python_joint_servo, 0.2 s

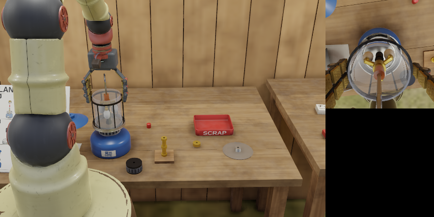R joints 2 17 27 94 0 42 0, 597 -18 209, 1 0 -100, -4 -100 0, 112. Torso joints 247. Base. Camera -600 -268 825, 88 4 -48, 4 -100 -1
arm.servo_j([0.032, 0.293, 0.467, 1.637, -0.001, 0.733, 0.008])
arm.gripper.move(0.112)
torso.move(0.247)
base.move(0.000, 0.000, 0.000)

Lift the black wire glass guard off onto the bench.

arm.servo_j([0.032, 0.278, 0.454, 1.637, -0.002, 0.760, 0.009])
arm.gripper.move(0.104)
